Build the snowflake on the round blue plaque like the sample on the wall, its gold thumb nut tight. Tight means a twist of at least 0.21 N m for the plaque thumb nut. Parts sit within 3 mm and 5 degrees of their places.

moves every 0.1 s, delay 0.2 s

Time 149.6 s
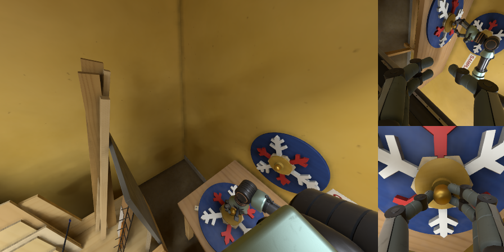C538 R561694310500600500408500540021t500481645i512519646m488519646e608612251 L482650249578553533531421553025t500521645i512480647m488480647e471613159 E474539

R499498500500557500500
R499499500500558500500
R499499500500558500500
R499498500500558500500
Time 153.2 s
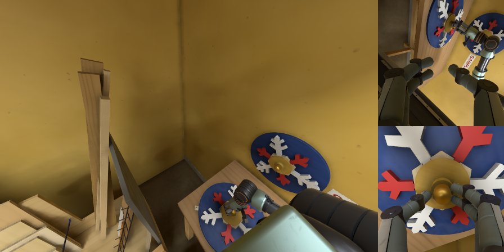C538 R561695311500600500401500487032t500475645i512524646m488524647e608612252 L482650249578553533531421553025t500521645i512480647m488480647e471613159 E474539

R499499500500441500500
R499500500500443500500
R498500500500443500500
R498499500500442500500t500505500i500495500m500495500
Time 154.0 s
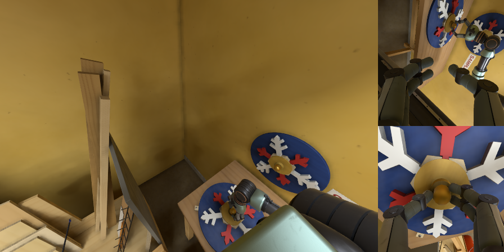C538 R560695311500600500534500406025t500479645i512520646m488521647e607613251 L482650249578553533531421553025t500521645i512480647m488480647e471613159 E474539

Rt500508497i500495498m500495498
R499500500500500500500t500512496i500493497m500492497
Rt500511496
Rt500511496i500492498m500491497
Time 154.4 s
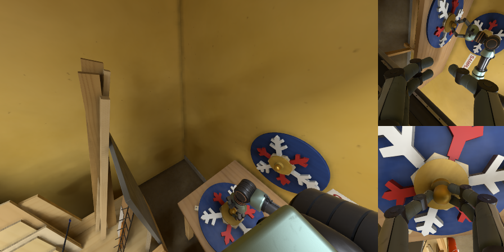C538 R560694311500600500546500411022t500480645i512519646m488519646e607613252 L482650249578553533531421553025t500521645i512480647m488480647e471613159 E474539

R500499500500511500500t500507498i500495499m500494498
R500499500500533500500
R500499499500550500500
R500499499500557500500
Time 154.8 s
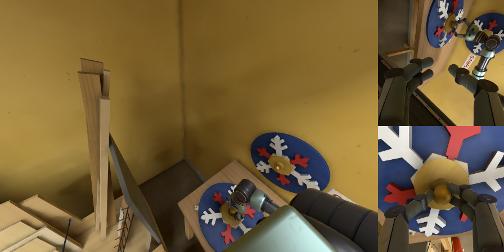C538 R560695311500600500535500406021t500481645i512519646m488519646e607613252 L482650249578553533531421553025t500521645i512480647m488480647e471613159 E474539

R500499500500558500500
R500499500500558500500
R500499499500559500500
R500499499500559500500
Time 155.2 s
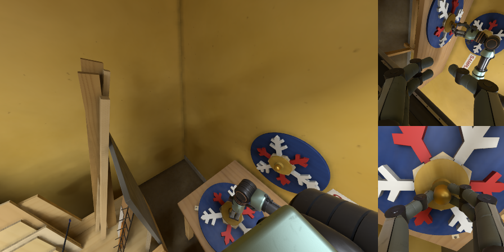C538 R561695311500600500456500410021t500481645i512519646m488520646e608613252 L481650249578553533531421553025t500521645i512480647m488480647e471613159 E474539

R500499499500557500500
R500499499500557500500
R500499499500559500500
R499499500500557500500
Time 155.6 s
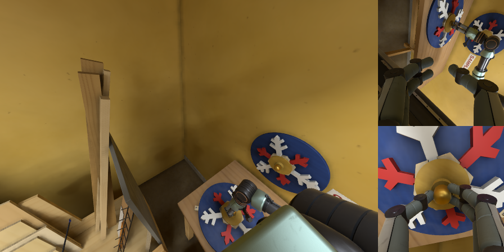C538 R561695311500600500403500475021t500481645i512519646m488520646e608612252 L482650249578553533531421553025t500521645i512480647m488480647e471613159 E474539

R499499500500559500500
R499499500500558500500t500509497i500493498m500493498
R499499500500557500500t500510496m500492497
R499499500500558500500t500511496i500492497m500491497
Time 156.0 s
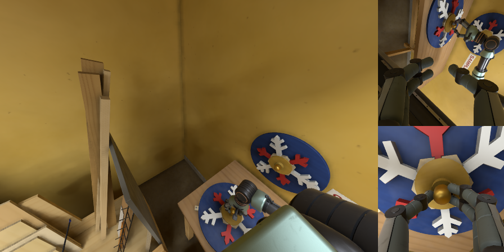C538 R561695310500600500417500556021t500481645i512519646m488520646e608612252 L482650249578553533531421553025t500521645i512480647m488480647e471613159 E474539

R499499500500558500500
R499499500500558500500
R499499500500557500500
R499499500500558500500
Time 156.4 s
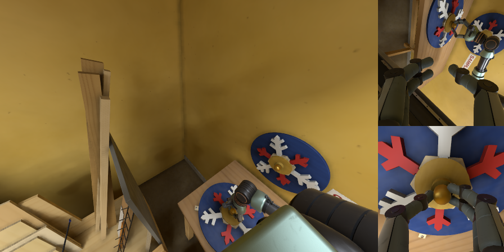C538 R561695310500600500488500599021t500481645i512518646m488519646e608612251 L482650249578553533531421553025t500521645i512480647m488480647e471613159 E474539

R500499500500557500500t500509497i500494498m500493498
R500499500500558500500t500507498i500495499m500494499
R500499501500558500500t500508497
R500499501500559500500t500510496i500493498m500492498
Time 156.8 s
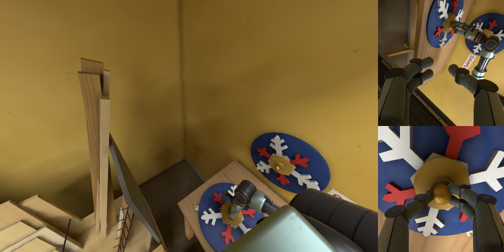C538 R560695310500600500566500575021t500481645i512518646m488519646e608613251 L482650249578553533531421553025t500521645i512480647m488480647e471613159 E474539

R500499500500559500500i500494498m500493497
R500499500500557500500
R500499500500558500500m500494498
R500499500500553500500t500507498i500496499m500495499
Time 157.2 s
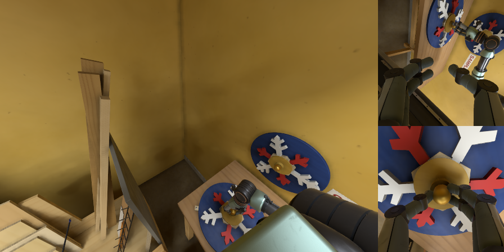C538 R560695311500600500600500500021t500480645i512518646m488519646e607613251 L482650249578553533531421553025t500521645i512480647m488480647e471613159 E474539

R500499500500531500500t500502500i500499500m500498500
R500499500500504500500t500499500i500501500m500501500
R499499499500475500500t500498500i500502500m500502500
R499499499500453500500t500497500i500504500m500504500
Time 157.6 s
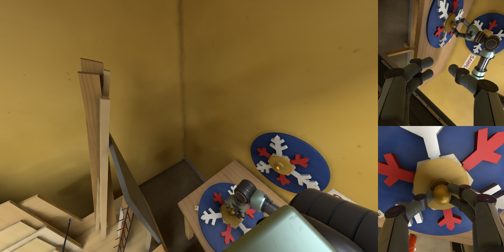C538 R560695311500600500583500445022t500479646i512518646m488519647e607613251 L482650249578553533531421553025t500521645i512480647m488480647e471613159 E474539

R499500499500444500500t500497500
R499500499500443500500
R499499499500443500500i500502500
R500499499500443500500m500501500
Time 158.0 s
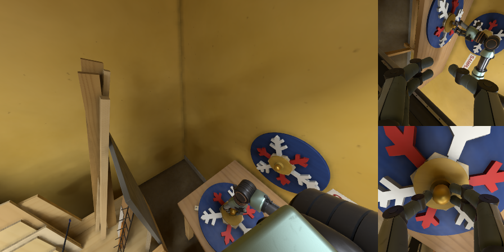C538 R560695311500600500600500508029t500476646i512522647m488523647e607613251 L481650249578553533531421553025t500521645i512480647m488480647e471613159 E474539

R500499499500443500500t500499500
R500499499500443500500i500501500
R500499499500442500500
R500500500500443500500
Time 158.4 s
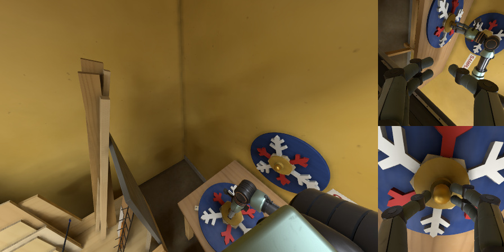C538 R560695310500600500560500580031t500475646i512523647m488524647e607613251 L482650249578553533531421553025t500521645i512480647m488480647e471613159 E474539

R500500500501441500500
R500499500501443500500
R501499500500442499500
R500499500500443499500
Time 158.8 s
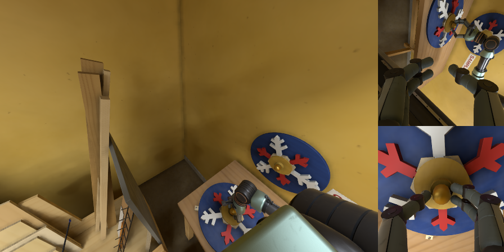C538 R561695310500600501479499598032t500475646i512524647m488524647e608613251 L482650249578553533531421553025t500521645i512480647m488480647e471613159 E474539

R500499500500442500500
R500499500500442500500
R500500500500443500500
R499500500500443499500
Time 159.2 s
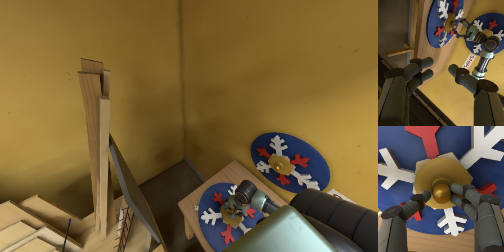C538 R561695310500600501413499550032t500475646i512524647m488524647e608612251 L482650249578553533531421553025t500521645i512480647m488480647e471613159 E474539

R499499501500443499500
R499499501500442500500
R499499501500443500500
R499500500500442499500
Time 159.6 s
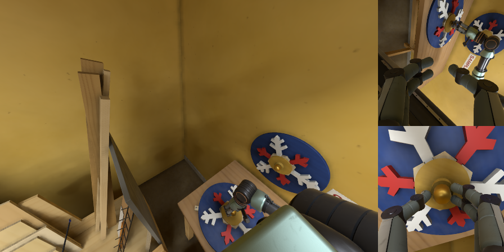C538 R561695311500600500405500469032t500475646i512524647m488524647e608612251 L482650249578553533531421553025t500521645i512480647m488480647e471613159 E474539

R499500500500442499500
R499499500500442500500
R499499500500442500500t500504500i500497500m500496500
R499499500500442500500t500506500i500495500m500495500
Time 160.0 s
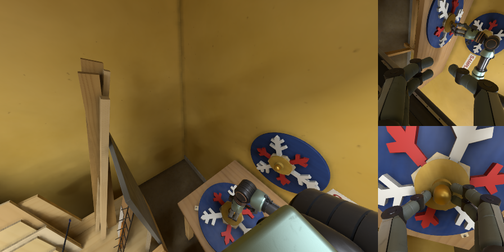C538 R561695311500600500461500408032t500475646i512524647m488524647e608613251 L481650249578553533531421553025t500521645i512480647m488480647e471613159 E474539

R498499500500443500500i500495500m500495500
R498499500500462500500t500505500i500495500m500495500
R499500500500484500500t500504498i500498499m500497499
Rt500508497i500495498m500494498
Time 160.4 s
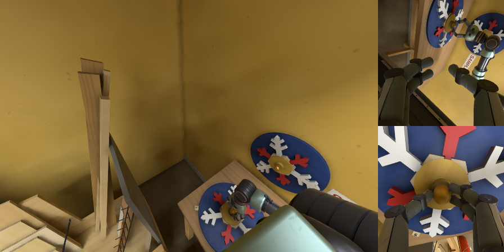C538 R560695311500600500540500408024t500479646i512520647m488520647e608613252 L481650249578553533531421553025t500521645i512480647m488480647e471613159 E474539

Rt500512495i500492497m500491497
hold
Rt500512496i500491498m500491497
Rm500490497
hold
R501499500i500492497
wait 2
